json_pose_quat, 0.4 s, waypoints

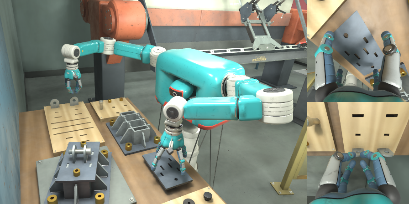R 510 -398 92, 0 0 -100, 58 -81 0, 19, tips 0 -16 123, 16 0 123, 0 16 123, -16 0 123. L 408 287 53, 0 1 -100, 100 -3 0, 126, tips 0 73 123, 73 0 123, 0 -73 123, -73 0 123. Base. Camera 903 790 616, -56 -71 -43, -80 59 7
{"right": {"position": [0.510, -0.398, 0.092], "rotation": [0.001, 0.953, 0.304, 0.002], "gripper": 0.019, "thumb": [0.000, -0.016, 0.123], "index": [0.016, 0.000, 0.123], "middle": [0.000, 0.016, 0.123], "ring": [-0.016, 0.000, 0.123]}, "left": {"position": [0.408, 0.287, 0.053], "rotation": [0.003, -0.716, -0.698, -0.005], "gripper": 0.126, "thumb": [0.000, 0.073, 0.123], "index": [0.073, 0.000, 0.123], "middle": [0.000, -0.073, 0.123], "ring": [-0.073, 0.000, 0.123]}, "base": [0.000, 0.000, 0.000]}

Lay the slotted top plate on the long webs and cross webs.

{"right": {"middle": [0.000, 0.017, 0.123]}, "left": {"index": [0.090, 0.000, 0.113], "ring": [-0.090, 0.000, 0.113]}, "base": [0.001, 0.000, 0.003]}
